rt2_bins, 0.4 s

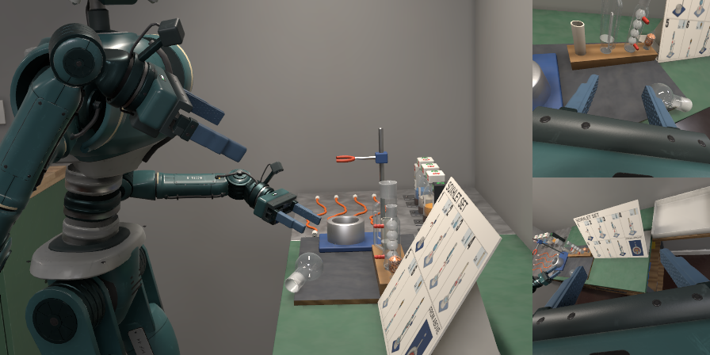R 339 -400 447, 70 48 -53, 40 -88 -27, 110. L 359 350 114, 85 -37 -39, -40 -92 0, 66. Base. Camera 546 -1320 580, -16 97 -20, 99 15 -6

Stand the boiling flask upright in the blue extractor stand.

0 128 128 128 128 128 128 0 127 118 130 149 134 112 102 128 128 128
